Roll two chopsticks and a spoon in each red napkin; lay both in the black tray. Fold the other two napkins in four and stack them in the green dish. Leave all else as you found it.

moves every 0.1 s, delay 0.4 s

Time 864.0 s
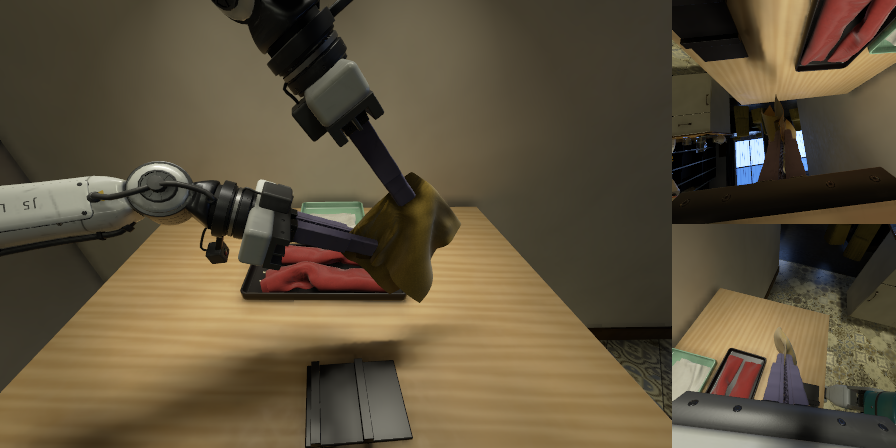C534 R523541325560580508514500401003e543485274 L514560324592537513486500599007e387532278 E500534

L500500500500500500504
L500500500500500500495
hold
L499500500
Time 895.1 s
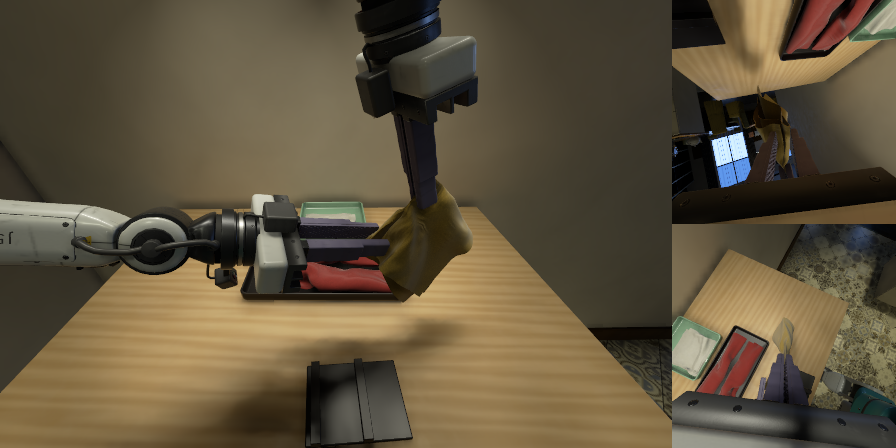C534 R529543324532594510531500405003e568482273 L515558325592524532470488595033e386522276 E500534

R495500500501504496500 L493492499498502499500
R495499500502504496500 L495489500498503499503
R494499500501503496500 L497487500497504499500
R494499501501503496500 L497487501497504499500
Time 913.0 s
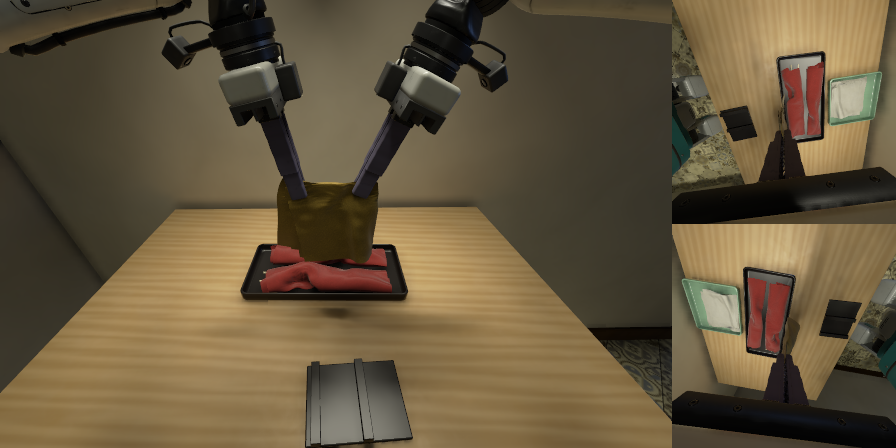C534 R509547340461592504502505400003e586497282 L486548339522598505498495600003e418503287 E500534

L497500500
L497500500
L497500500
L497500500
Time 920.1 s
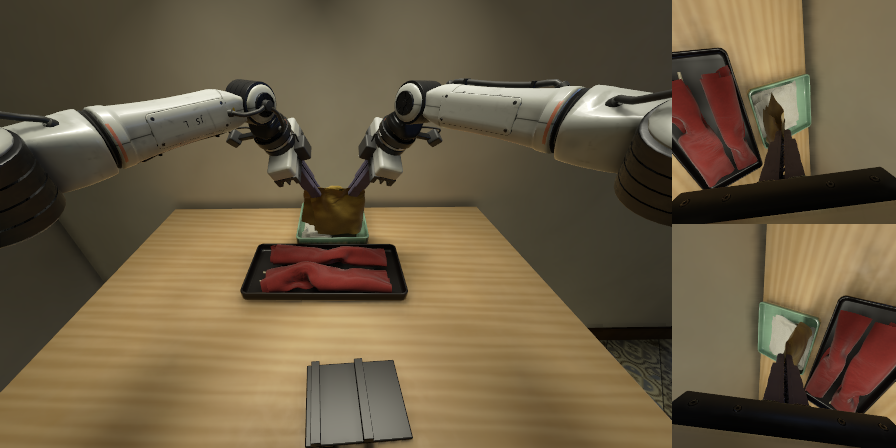C534 R510575393466582545502549413003e570519297 L488575392532583547498451587003e426525298 E500534

R500506506503500500500 L500505506504500500500
R500505506504500500500 L500505506503500500500
R500505506504501500500 L500505507503500500500
R500506506503500500500 L500505507504500501500
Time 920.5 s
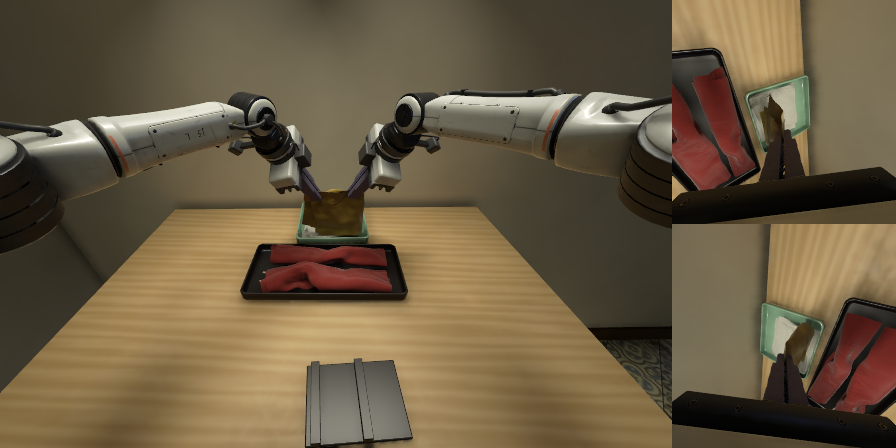C534 R510578395465580549502553415003e571519297 L488578394532581550498448585003e425526298 E500534

R500506506503500500500 L500506506504499501500
R500505506504500500500 L500506506504499500500
R500505506504500500500 L500506506504500500500
R500506507503500500500 L500506507504500501500
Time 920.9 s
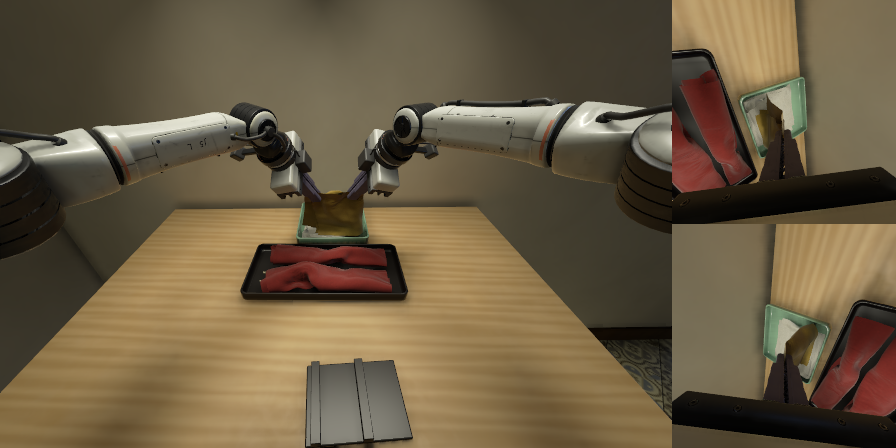C534 R510580398465577553501557418003e571521298 L488581397532578554499443582003e425528298 E500534

R500506507503500500500 L500506507503500501500
R500506506504500500500 L500506507503499501500
R500506506504500500500 L500506506504499500500
R500505506503500500500 L500506506504500500500
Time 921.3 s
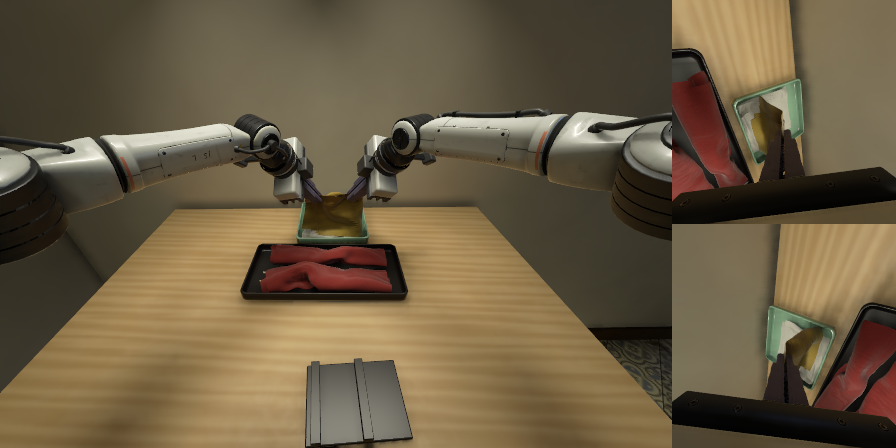C534 R510583401465574557502561421003e571523298 L488583400531575559499439579003e425529298 E500534

R500505506503500500500 L499506506503500501500
R500504504 L500504504502499501500
R500503502502500500500 L500501503
R500500501 L500500502501500500500
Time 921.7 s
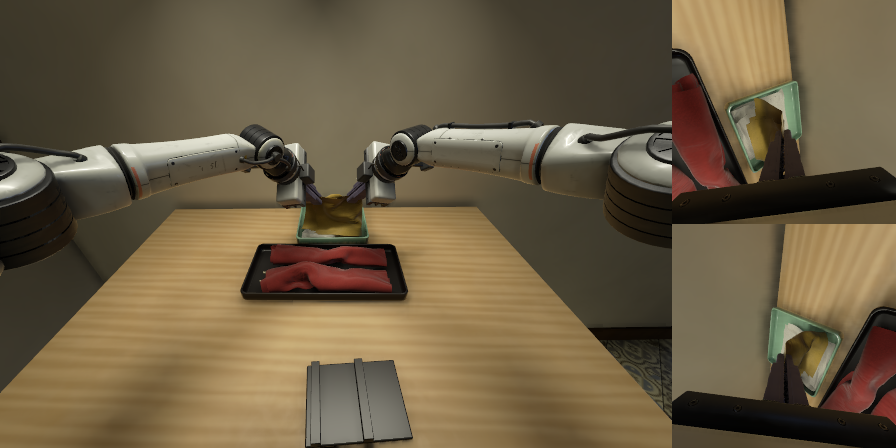C534 R510585403465572560502565424003e571524299 L488586403529572562498435576003e426531299 E500534

hold
hold
hold
hold
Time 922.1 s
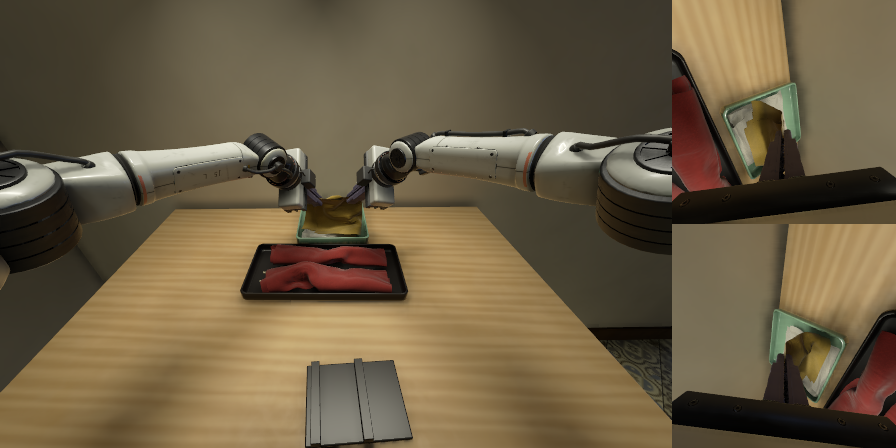C534 R510587405465570563502567426003e570525299 L488588405528571565499433574003e426532299 E500534

hold
R500501501
R500502502 L500501502501500500500
R500503504502500500500 L500503504502500500500
R500504505503500500500 L500505505503500500500
R500505506503500500500 L500505506503500500500
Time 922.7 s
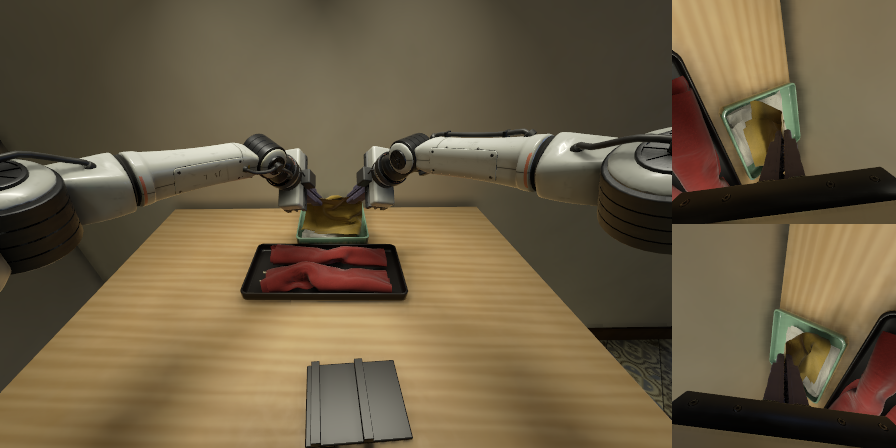C534 R510587405465569563502568426003e570526299 L488588405528570565499432574003e426532299 E500534

R500505506503501500500 L501505506503500500500
R501506506503501500500 L500505506503500500500
R501505506503500500500 L500505506503500500500
R500505507503500501500 L501505506503500500500
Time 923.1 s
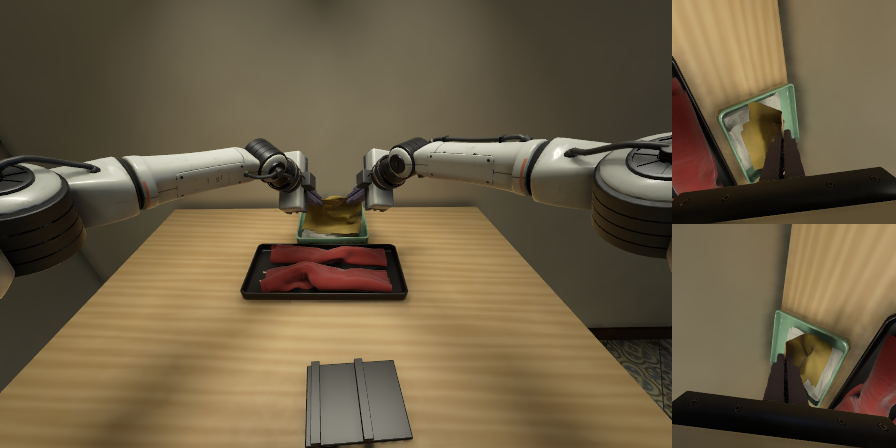C534 R510588407465567565502570429003e570527299 L488589407528568568499430571003e427533299 E500534

R500505507503500500500 L501505506503500500500
R500505506503500500500 L500505506503500500500
R500504506503500500500 L499505506503500500500
R500505506503500500500 L500504506503500500500
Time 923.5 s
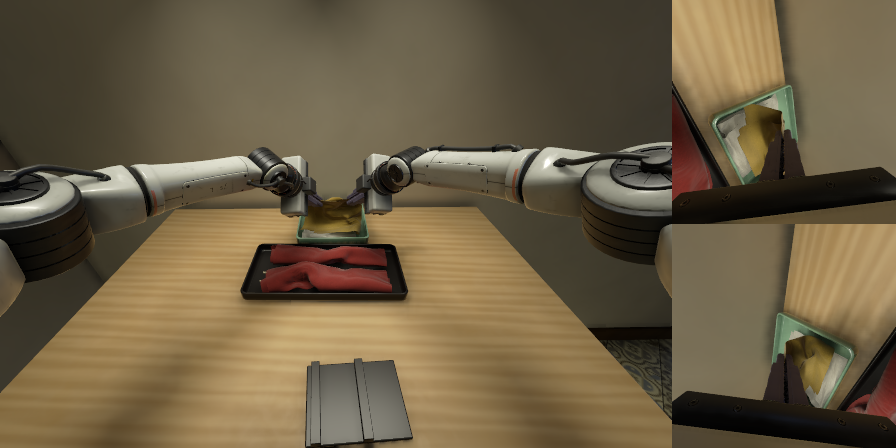C534 R510591410465564568501573432003e569530300 L488591409528565570499427568003e428536300 E500534

R501506506503500500500 L500505506503500500500
R501505507503500500500 L500505506503500500500
R500505506503500500500 L500505506503500500500
R500505506503501500500 L501504507503500500500
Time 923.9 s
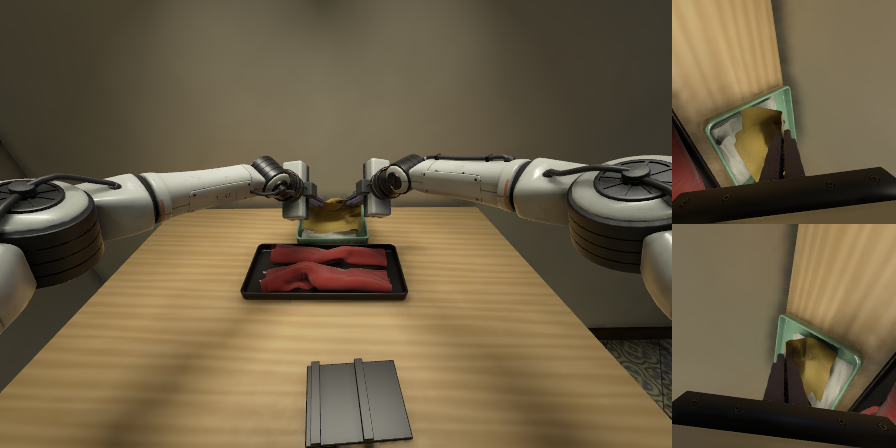C534 R510593413465561571501576435003e567533300 L488594412528562573499424565003e429538300 E500534

R501505506503501500500 L500505506503500500500
R500505506503500500500 L500505506503499500500
R500506507503500500500 L500505506503499500500
R501505506503500500500 L501505506503500500500
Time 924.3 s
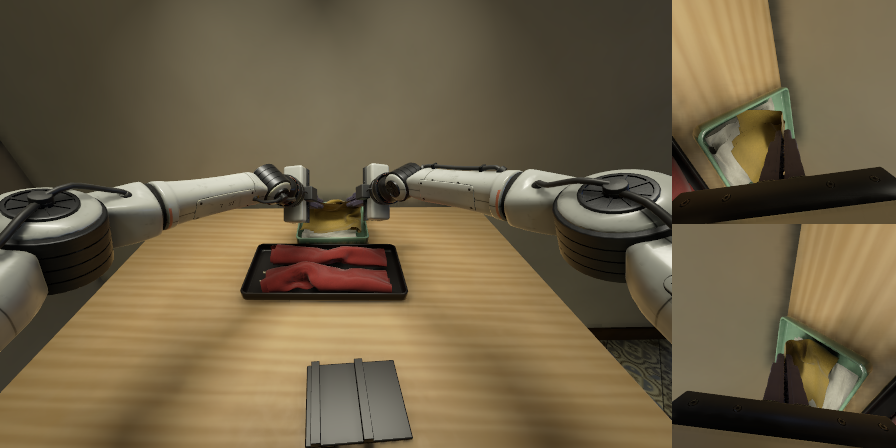C534 R510595415465558574501579438003e566536301 L488596415528559576499421562003e431540300 E500534

R501504506503500500500 L500505506503500500500
R500503504 L500503504
R500503503501500500500 L500501503501500500500
L500501501
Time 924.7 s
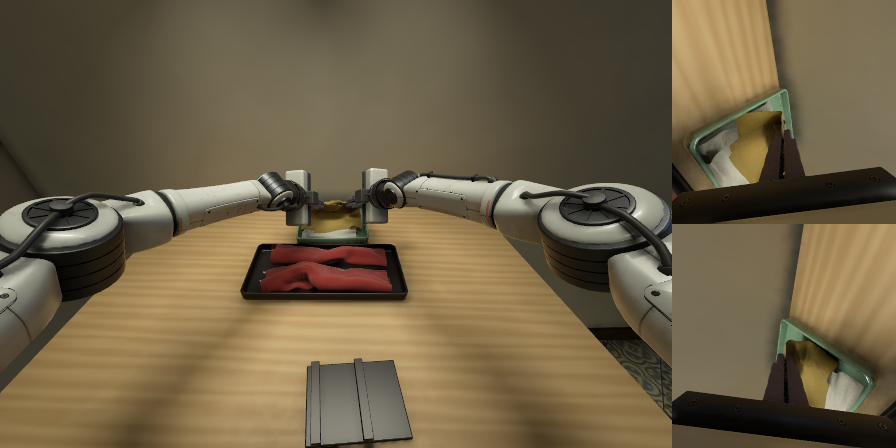C534 R510598418465555576501581442003e564540301 L488598417528556578498419558003e434543301 E500534

hold
R500499500
hold
hold
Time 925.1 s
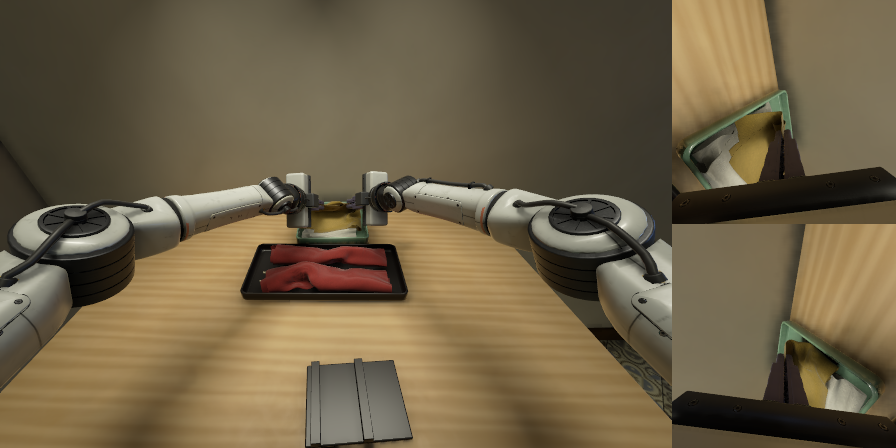C534 R510599419465554577501582443003e563543301 L488599419528554579498418557003e435545301 E500534

R500499499 L500498499
R500497498499500500500 L500497497499500500500
R500495495497500500500 L500495495498500500500
R500495493496500500500e503487499 L500494493497500500500
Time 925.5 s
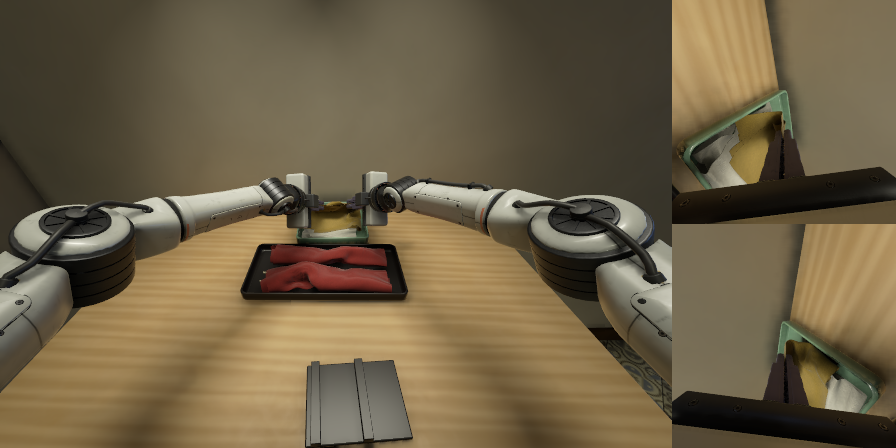C534 R510599419465554577501582443003e563542301 L488599419528554579498418557003e435545301 E500534

R500494492497500500500 L500493493496500500500
R500493492496500500500 L500494492496500500500
R501493492496500500500 L501494492496500500500
R500493492496500500500 L500492492496500500500
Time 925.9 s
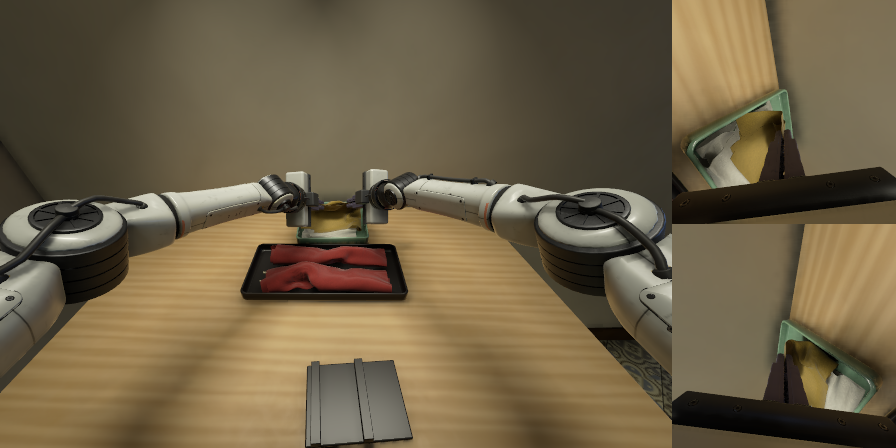C534 R510597417465556575501580440003e564539301 L488598417528556578498419559003e433542300 E500534

R500493492496500500500 L500492492496501500500
R500493492496500500500 L500493492496501500500
R500493492496499500500 L501494492496500500500
R500492492496499500500 L501493492496500500500
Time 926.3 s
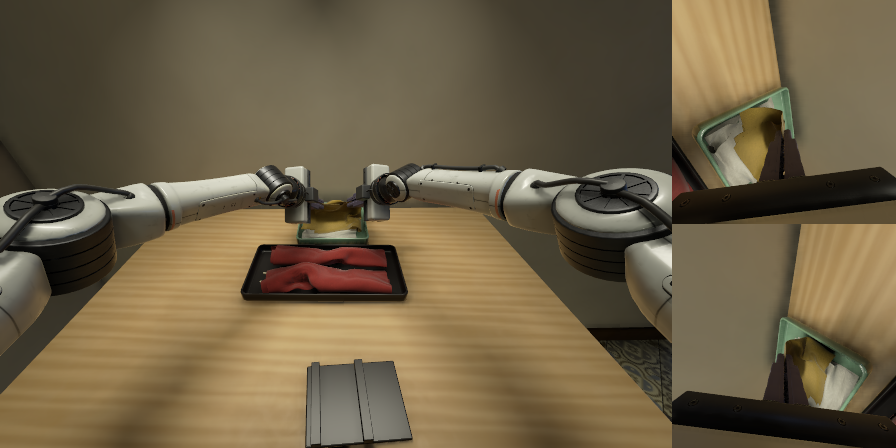C534 R510594414465560572501577436003e567534301 L488595413528561574498423564003e431539300 E500534

R500493492496500500500 L500493492496500500500
R500493492496500500500 L500493492496500500500
R500493492496500500500 L500493492496500500500
R500493492496500500500 L500493492496500500500
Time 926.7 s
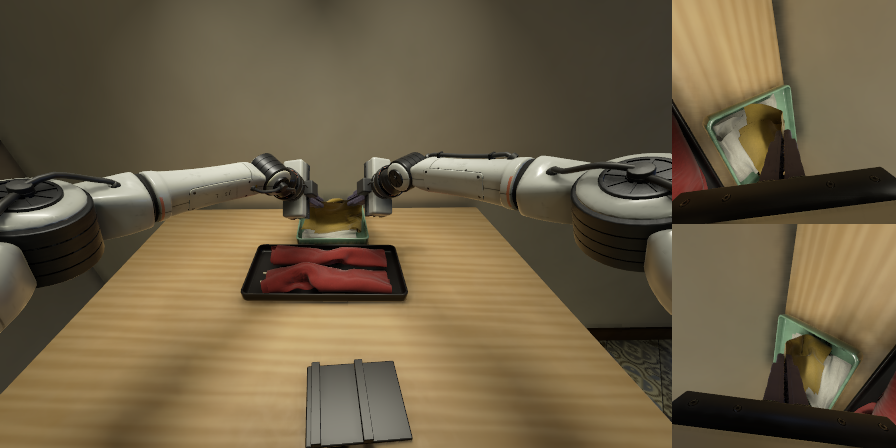C534 R510591410465564568501573432003e569531300 L488592410528565570499427568003e429536300 E500534

R500493493497500500500 L500493493496500500500
R500492493497500500500 L500492493496500500500
R500492493496500500500 L501492493496500500500
R500492493496500500500 L501492494497500500500
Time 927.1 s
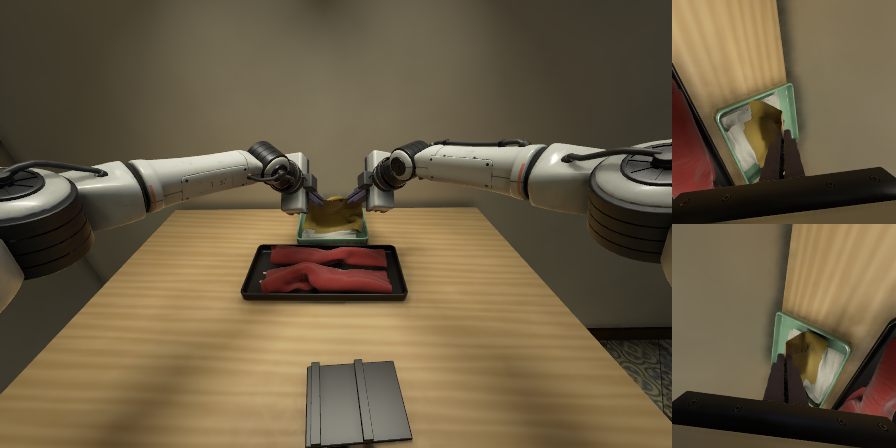C534 R510588407465568564501569427003e570528299 L488589406528569566499431572003e427533299 E500534

R500491494496500500500e498493498 L500492494497500500500
R500491494496500500500e497493498 L500491494496500500500e502491499
R500492494496500500500e498495499 L500491494496500500500
R500491494496500500500 L500491494496500500500
